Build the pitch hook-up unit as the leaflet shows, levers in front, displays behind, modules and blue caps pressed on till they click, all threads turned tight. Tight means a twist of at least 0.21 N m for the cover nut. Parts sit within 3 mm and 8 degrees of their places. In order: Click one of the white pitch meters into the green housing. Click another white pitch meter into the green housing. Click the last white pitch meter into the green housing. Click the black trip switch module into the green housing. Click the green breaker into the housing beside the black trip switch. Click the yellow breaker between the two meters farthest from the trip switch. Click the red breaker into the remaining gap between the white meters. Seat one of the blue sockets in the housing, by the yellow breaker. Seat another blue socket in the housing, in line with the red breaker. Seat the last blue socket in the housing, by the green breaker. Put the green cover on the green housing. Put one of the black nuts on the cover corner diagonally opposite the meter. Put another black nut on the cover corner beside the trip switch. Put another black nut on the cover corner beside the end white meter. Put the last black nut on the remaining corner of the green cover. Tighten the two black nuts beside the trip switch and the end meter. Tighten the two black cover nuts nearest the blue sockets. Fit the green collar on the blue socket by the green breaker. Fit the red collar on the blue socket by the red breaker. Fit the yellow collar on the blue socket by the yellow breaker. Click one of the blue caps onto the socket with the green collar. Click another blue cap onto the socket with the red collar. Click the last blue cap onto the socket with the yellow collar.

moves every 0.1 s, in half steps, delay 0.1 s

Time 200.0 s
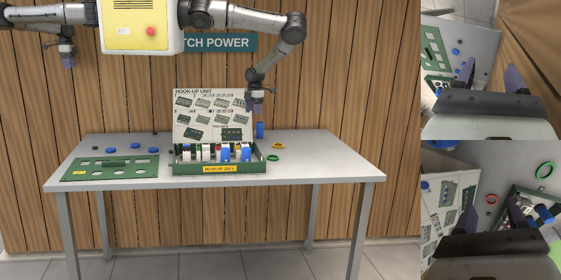C519 R553610670499600500546500411058e582510616 L317560699500600500492500600058e281499628

R557480614499562498500
R554486607500556500500
R544508586500546500500
R529536559502532499500
R515566530502518499500
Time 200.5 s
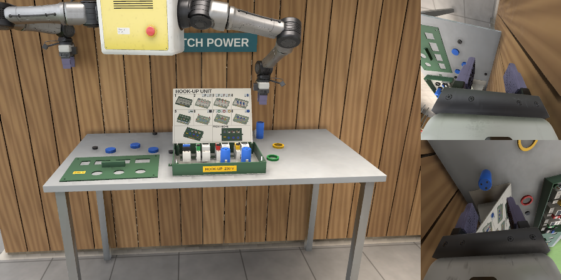C519 R567606698500600500495500400058e580516631 L317560699500600500492500600058e281499628

R505584509
R502586499
R500578497
R499558498
R500534500
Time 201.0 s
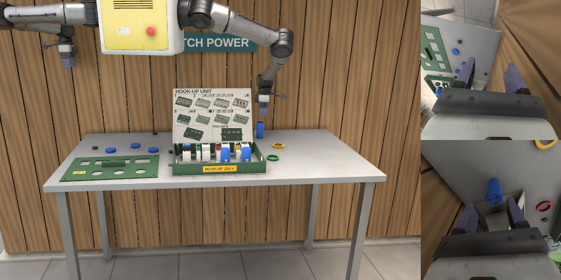C519 R569625702500600500487500401058e576527639 L317560699500600500492500600058e281499628

R500514500
hold
hold
hold
R502500499
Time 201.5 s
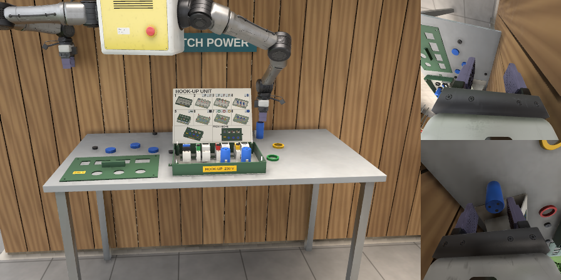C519 R569630702500600500488500401058e574530641 L317560699500600500492500600058e281499628

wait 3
R499506498
R498514494
R496526493
R496536493
R497544497
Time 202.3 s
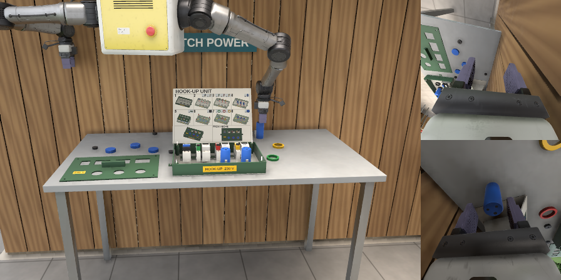C519 R569632701500600500488500401058e574531641 L317560699500600500492500600058e281499628

R499544498e484524521
R500534500
R500520500
hold
hold
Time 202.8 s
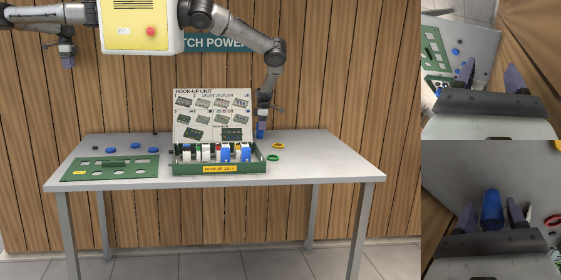C519 R569642701500600500488500401058e570536644 L317560699500600500492500600058e281499628

hold
R501500502500500500460
R500500500498500501460
R498500501498500501460
R498500501500500500460
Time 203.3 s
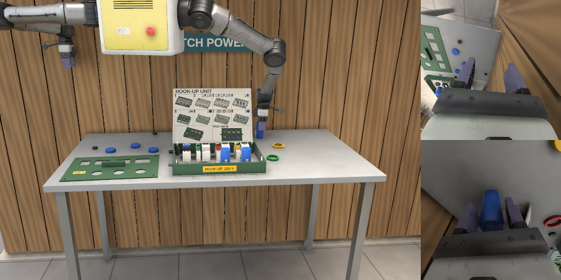C519 R569642701500600500488500401049e570536644 L317560699500600500492500600058e281499628

R500500500500500500460
R502500499500500500490
R500500500500500500490
R500500500499500498490
hold
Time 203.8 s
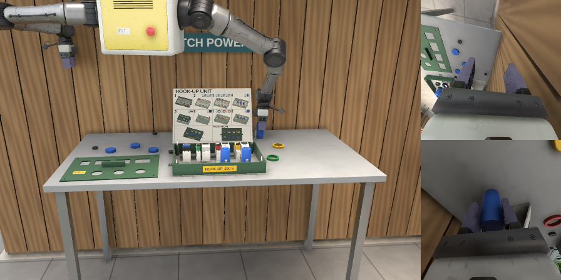C519 R569642701500600500488500401041e570536645 L317560699500600500492500600058e281499628

R500500500500500500500
hold
hold
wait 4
R500490500
R500476500
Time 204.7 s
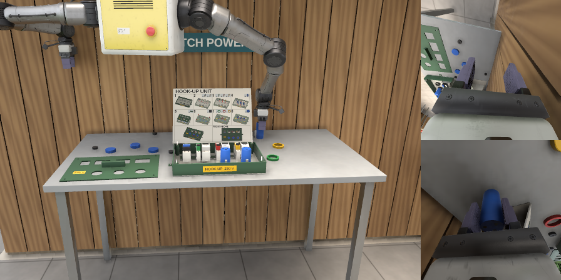C519 R569642701500600500488500401041e570536645 L317560699500600500492500600058e281499628

R501450502
R501430502
R503414500
R502408499
R499406496
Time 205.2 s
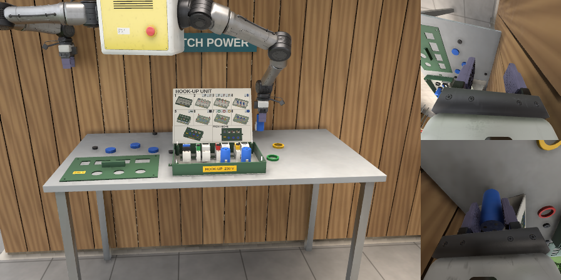C519 R569626701500600500488500401041e576525638 L317560699500600500492500600058e281499628

R500414487500496500500
R500434463500490500500
R501454433498482501500
R501478402498474501500
R501494381500468500500
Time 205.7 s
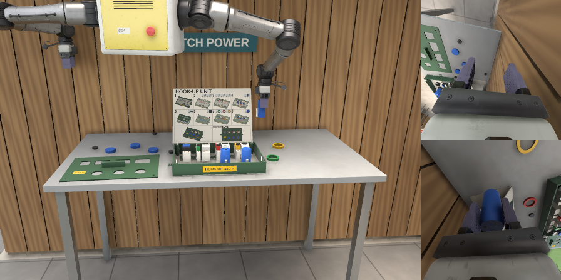C519 R569608691500600500497500400041e582513624 L317560699500600500492500600058e281499628

R502504367500464500500
R501504365498464501500
R502504367498464501500
R502504367500464500500
R501504365500466500500
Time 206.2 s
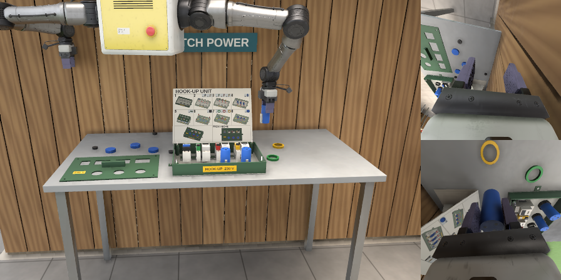C519 R569609657500600500528500404041e582499604 L317560699500600500492500600058e281499628

R500504367498466501500e492452444
R495504373498464501500e490454454
R484504382500464500500e490462464
R456504396500464500500
R429502419498466501500
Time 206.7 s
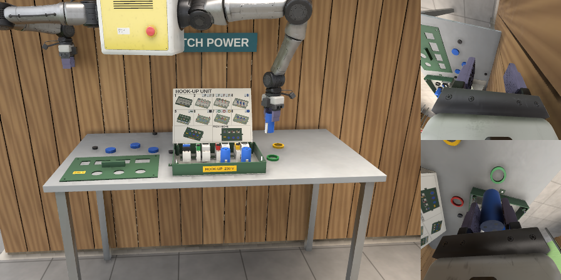C519 R568610627500600500555500416041e580490595 L317560699500600500492500600058e281499628

R399504439498464501500
R383504452500464500500
R373504458500464500500
R374504460500464500500
R373504458500464500500
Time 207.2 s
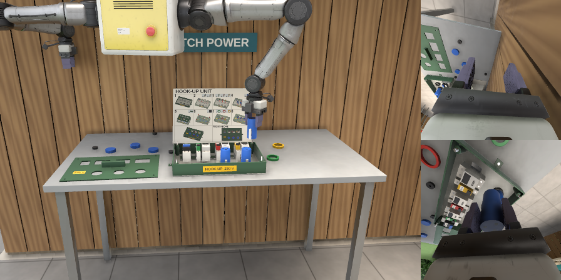C519 R539611610501600499580499440041e581498598 L317560699500600500492500600058e281499628

R373504458500464503500e499604551
R373504458500464503500e485624544
R374506457498464501500e470640536
R381512462500468500500
R398522466500472500500
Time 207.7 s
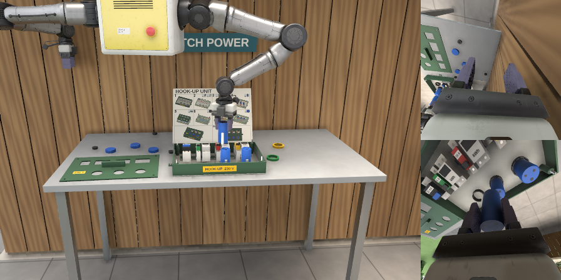C519 R510612600500600500594500466041e579523608 L317560699500600500492500600058e281499628

R427542476500480500500
R457560484500486500500
R482568494
R496562498
R501546502
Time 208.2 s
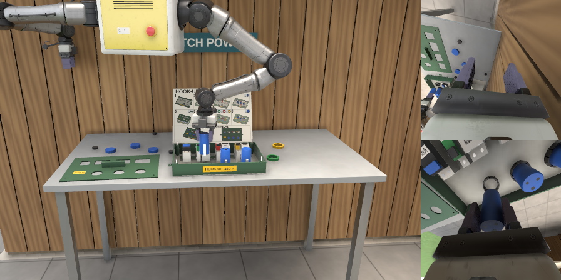C519 R493624595500600500598500482041e567549612 L317560699500600500492500600058e281499628

R502528499
R500514500
hold
hold
hold
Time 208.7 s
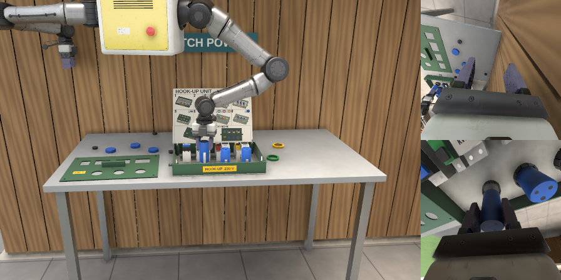C519 R493631595500600500598500482041e565551613 L317560699500600500492500600058e281499628

R502500499
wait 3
R500502500
R500506503
R500512503497498500500
R500518503
R500524503498498501500
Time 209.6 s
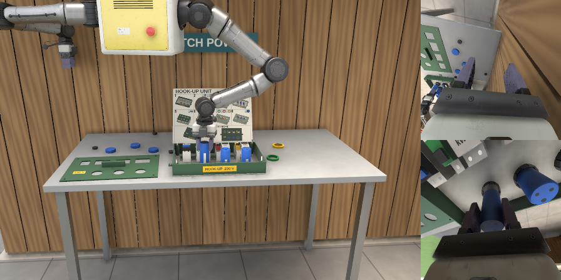C519 R493633595500600499598500482041e565552614 L317560699500600500492500600058e281499628

R501526502
R500526500
R500524500
R500518500
R500510500
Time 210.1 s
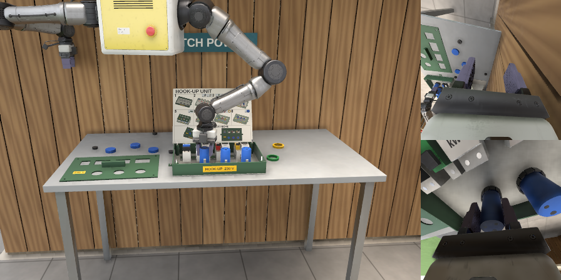C519 R493639595500600499599500483041e563555615 L317560699500600500492500600058e281499628

R500504500
hold
hold
R500504500500498500517
hold
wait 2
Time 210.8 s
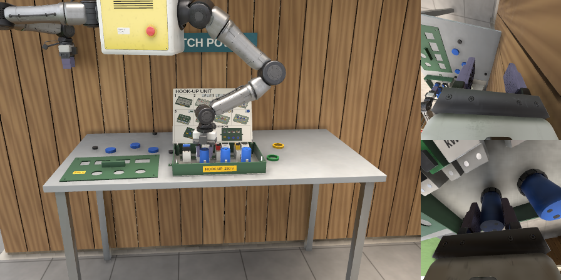C519 R493640595500600499599500484041e562555615 L317560699500600500492500600058e281499628

hold
hold
R500496500 L500506497
R500488500 L499516493
R502474499e508490504 L499534483
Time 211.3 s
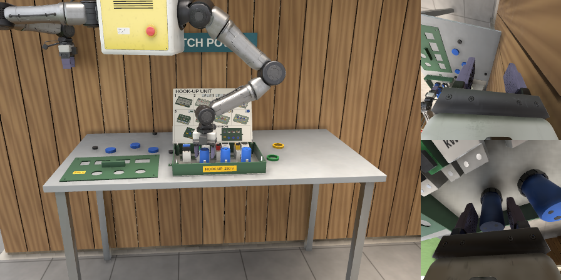C519 R493641595500600499599500484058e562555615 L317561699500600500492500600058e281499628

R502458499 L496556474
R500448500 L493580464e502500487
R500444500 L492596457e501502489
R500452500 L491604452e502506499
R500466500 L493604451e498494520
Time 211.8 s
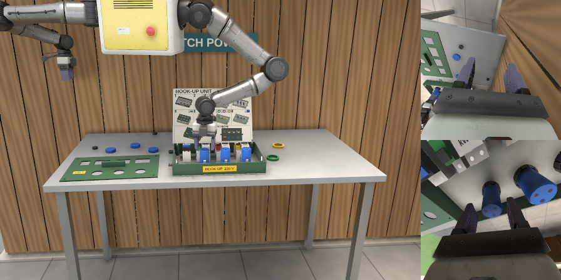C519 R493630595500600499599500484058e565551614 L316577692500600500492500600058e281498625

R500482500 L491598455e494480542
L492586460e495480556
L494568468e496492551
R500500500 L498546479e497498537
L498524488e500500521
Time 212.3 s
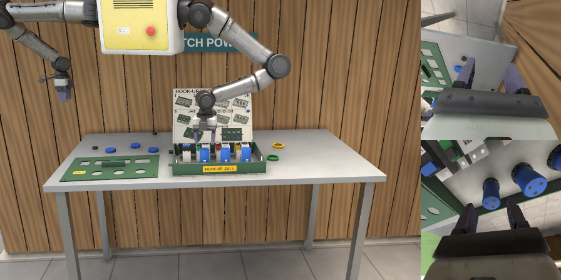C519 R493625595500600499599500484058e567549614 L314601681500600500492500600058e280496635

L500510494e499500511
hold
hold
hold
B497499497
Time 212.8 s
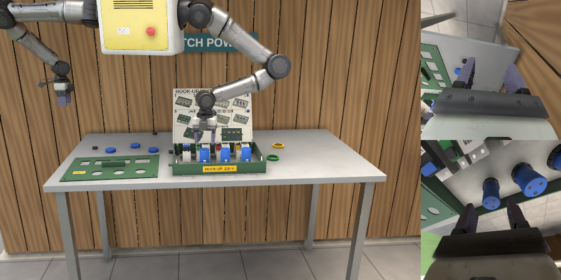C519 R493625595500600499599500484058e567549614 L314604679500600500492500600058e280496638

B489497489
B477494476
B465491463
B455487451
B447483443
